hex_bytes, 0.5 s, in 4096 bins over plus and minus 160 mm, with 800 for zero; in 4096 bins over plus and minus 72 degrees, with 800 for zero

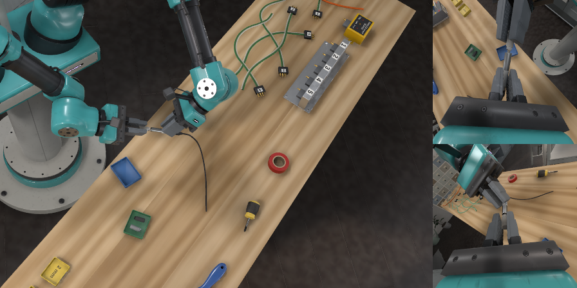R -23 1265 697, 94 31 11, 2 27 -96, 11. L 52 1277 709, -64 68 -36, -19 31 93, 11. Camera 1451, 12 88 46, 99 -14 0

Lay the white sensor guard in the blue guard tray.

80D8036A77E980E8D1EB9800800800800800800FFF
